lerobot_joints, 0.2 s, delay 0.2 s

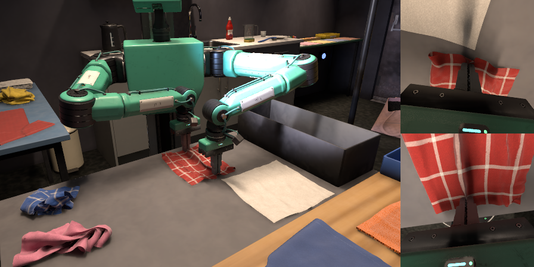R joints 85 11 -98 125 82 -85 95, 328 39 20, -1 0 -100, 35 -94 -1, 2. L joints 94 33 -106 110 88 -76 97, 521 106 18, 0 0 -100, 35 -94 0, 2. Torso joints 457. Base. Camera 1364 -139 534, -90 20 -40, 23 97 -2
{"right_j1.pos": 85.2, "right_j2.pos": 10.6, "right_j3.pos": -98.0, "right_j4.pos": 125.0, "right_j5.pos": 81.6, "right_j6.pos": -85.2, "right_j7.pos": 94.5, "right_grip.pos": 2, "left_j1.pos": 94.2, "left_j2.pos": 32.9, "left_j3.pos": -105.7, "left_j4.pos": 110.2, "left_j5.pos": 88.2, "left_j6.pos": -76.1, "left_j7.pos": 97.3, "left_grip.pos": 2, "t1.pos": 457.4, "forward.pos": 0.0, "left.pos": 0.0, "turn_left.pos": 0.0}

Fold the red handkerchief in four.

{"right_j1.pos": 88.4, "right_j2.pos": 10.6, "right_j3.pos": -93.4, "right_j4.pos": 125.8, "right_j5.pos": 87.1, "right_j6.pos": -87.6, "right_j7.pos": 94.7, "right_grip.pos": 5, "left_j1.pos": 97.2, "left_j2.pos": 33.7, "left_j3.pos": -102.8, "left_j4.pos": 111.1, "left_j5.pos": 92.1, "left_j6.pos": -79.4, "left_j7.pos": 97.3, "left_grip.pos": 5, "t1.pos": 457.7, "forward.pos": 0.0, "left.pos": -0.1, "turn_left.pos": 0.0}
